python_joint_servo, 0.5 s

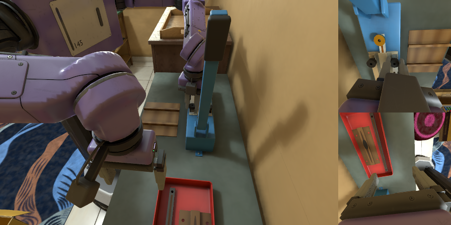R joints 126 64 48 107 -51 -92 -43, 482 -328 196, 0 0 -100, -96 -29 0, 94. L joints 90 22 75 92 -64 -90 11, 486 34 103, 0 0 -100, -100 -7 0, 24. Torso joints 769. Base. Camera 624 -451 524, -32 67 -67, 92 40 -4
right.servo_j([2.201, 1.117, 0.829, 1.871, -0.886, -1.606, -0.757])
right.gripper.move(0.094)
left.servo_j([1.569, 0.385, 1.316, 1.611, -1.120, -1.571, 0.196])
left.gripper.move(0.024)
torso.move(0.769)
base.move(0.000, 0.000, 0.000)

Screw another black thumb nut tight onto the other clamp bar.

right.servo_j([2.195, 1.118, 0.828, 1.874, -0.894, -1.598, -0.758])
left.servo_j([1.438, 0.409, 1.460, 1.614, -1.186, -1.696, -0.940])
left.gripper.move(0.019)
torso.move(0.772)
